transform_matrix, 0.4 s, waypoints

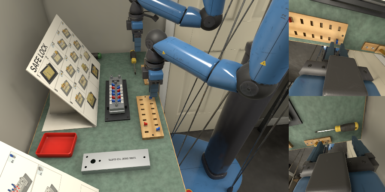R 329 -326 114, 0 0 -100, 0 -100 0, 94. L 293 -28 53, 0 0 -100, 0 -100 0, 20. Base. Camera 419 570 575, -11 -74 -67, -99 13 2
right matrix: 1.000 0.000 0.000 0.329 0.000 -1.000 0.000 -0.326 0.000 0.000 -1.000 0.114; gripper: 0.094
left matrix: 1.000 0.001 -0.002 0.293 0.001 -1.000 -0.003 -0.028 -0.002 0.003 -1.000 0.053; gripper: 0.020
base: 0.000 0.000 0.000

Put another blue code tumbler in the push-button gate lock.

left matrix: 1.000 0.001 -0.002 0.293 0.001 -1.000 -0.002 -0.027 -0.002 0.002 -1.000 0.034
